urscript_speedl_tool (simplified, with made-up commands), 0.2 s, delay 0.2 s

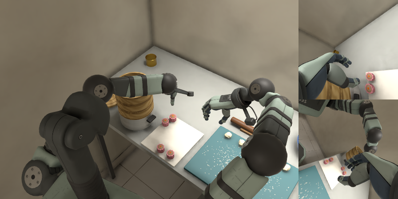R 164 760 632, -13 99 5, -92 -14 38, 34, tips 13 16 104, 18 62 106, 3 63 105, -11 63 102. L 36 869 848, -1 100 0, -11 0 -99, 44, tips 13 -11 105, 20 -67 105, 5 -68 105, -8 -34 55. Base. Camera 1022, -5 72 70, 100 7 0

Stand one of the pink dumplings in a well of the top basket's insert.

right: speedl(in_tool([0.000, 0.000, 0.000, 0.00, 0.00, 0.00]), a=5)
right: rq_move(146)
right: set_thumb([0.000, 0.000, 0.000])
right: set_index([0.000, 0.000, 0.000])
right: set_middle([0.000, 0.000, 0.000])
right: set_ring([0.000, 0.000, 0.000])
left: speedl(in_tool([0.001, 0.001, 0.032, 0.00, 0.00, 0.00]), a=5)
left: rq_move(120)
left: set_thumb([0.000, -0.010, 0.000])
left: set_index([0.000, 0.010, 0.000])
left: set_middle([0.000, 0.000, 0.000])
left: set_ring([0.000, 0.000, 0.000])
set_base([0.000, 0.000, 0.00])
